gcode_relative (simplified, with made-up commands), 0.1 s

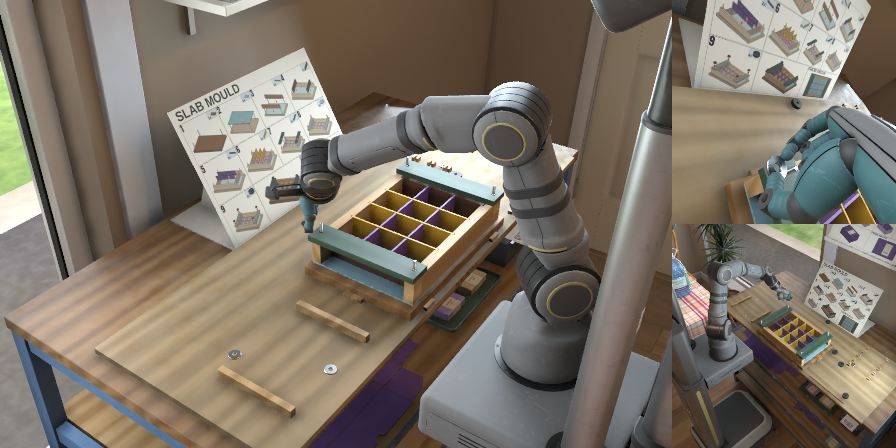R 509 22 129, 6 5 -100, 60 -80 0, 8, tips 15 24 90, 15 53 91, 5 37 54. Base. Camera -187 883 879, 49 -67 -56, -81 -59 -1

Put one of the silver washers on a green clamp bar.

G91 G1 X-0.9 Y-5.9 Z1.9 A0.0 B0.0 C-1.2 S0.0
